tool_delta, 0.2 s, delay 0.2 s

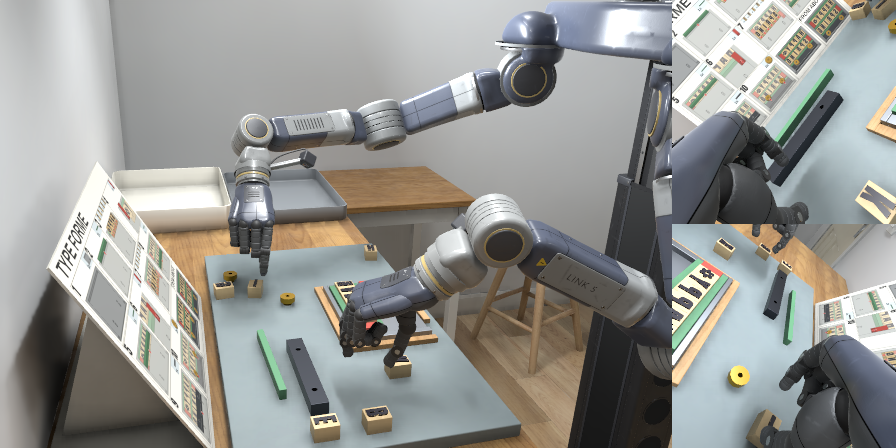R -117 435 972, 2 99 -10, 12 -11 -99, 23, tips 15 20 124, 15 74 125, 6 43 74, -10 41 66, -21 39 59. L 55 431 685, -13 99 3, 98 14 -17, 24, tips 15 -20 124, 15 -74 126, 7 -44 74, -10 -40 66, -22 -39 59. Base. Camera 518, 1 35 94, 100 -3 0

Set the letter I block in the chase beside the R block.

R485494503496497514499t500500500i500500500m500500500r500500500l500501499 L500500500500500500499t500500500i500500500m500500499r500500500l500500500 B500500500
